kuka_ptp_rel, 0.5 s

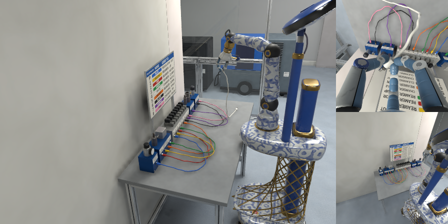R joints 23 -3 -8 92 1 74 -98, 418 -213 1272, 27 -13 -95, 40 91 -1, 8, tips 0 -15 146, 7 9 144, -4 8 142. Torso joints 570. Base. Camera 33 1728 1928, 36 -82 -45, -93 -37 -7

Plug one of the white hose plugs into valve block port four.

PTP_REL {A1 -6.14, A2 9.05, A3 5.70, A4 6.19, A5 -0.76, A6 -5.45, A7 0.81}
GRIP(27.1)
